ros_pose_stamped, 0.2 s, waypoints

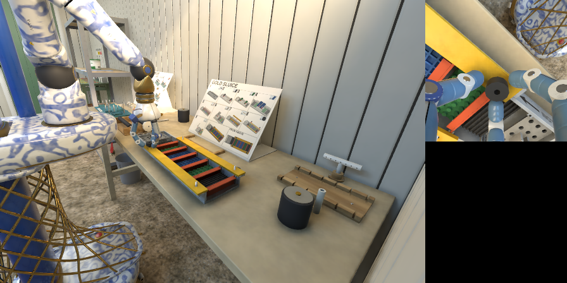R 272 -242 66, 1 0 -100, -23 97 0, 32, tips 0 -24 147, 21 12 146, -21 12 146. Base. Camera 27 -889 348, 60 71 -38, 77 -63 4
pose: {position: {x: 0.2715, y: -0.2418, z: 0.0661}, orientation: {x: -0.114, y: 0.993, z: -0.001, w: 0.004}}
gripper: {position: 0.0324}
thumb: {thumb_x: 0.0000, thumb_y: -0.0239, thumb_z: 0.1469}
index: {index_x: 0.0208, index_y: 0.0123, index_z: 0.1462}
middle: {middle_x: -0.0213, middle_y: 0.0121, middle_z: 0.1463}
base: {forward: 0.0000, left: 0.0000, turn_left: 0.000}

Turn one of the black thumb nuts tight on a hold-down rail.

pose: {position: {x: 0.2712, y: -0.2422, z: 0.0659}, orientation: {x: -0.203, y: 0.979, z: -0.001, w: 0.003}}
gripper: {position: 0.0235}
thumb: {thumb_x: 0.0000, thumb_y: -0.0190, thumb_z: 0.1460}
index: {index_x: 0.0183, index_y: 0.0108, index_z: 0.1462}
middle: {middle_x: -0.0174, middle_y: 0.0102, middle_z: 0.1463}
base: {forward: -0.0001, left: 0.0002, turn_left: 0.000}
